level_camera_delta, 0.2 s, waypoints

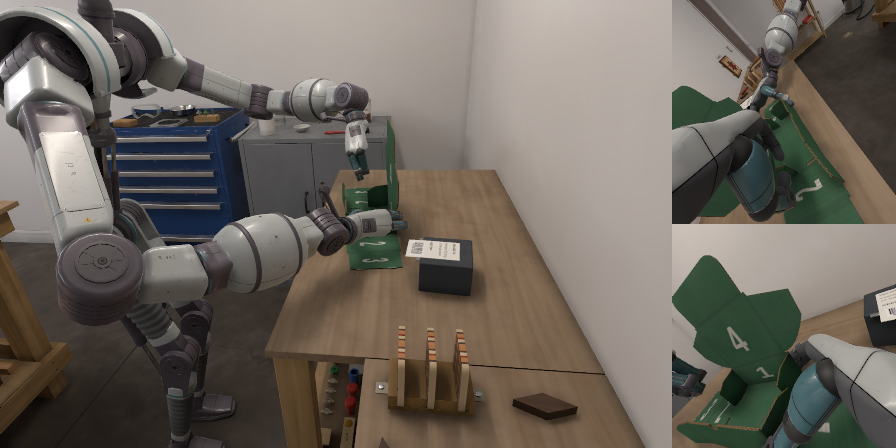R 67 515 1023, 0 47 88, 100 -1 0, 119, tips 22 -19 148, 30 137 149, 6 135 151. L 53 464 1233, 17 99 1, -1 -1 100, 10, tips 24 -36 133, 26 -78 135, 9 -54 92. Base. Camera 559, -3 45 89, 100 6 0

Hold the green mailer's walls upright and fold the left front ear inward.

R499503500500500500500t498515503i500481506m500492502 L469494524500500496505t500505500i499495500m500500500 B500500500
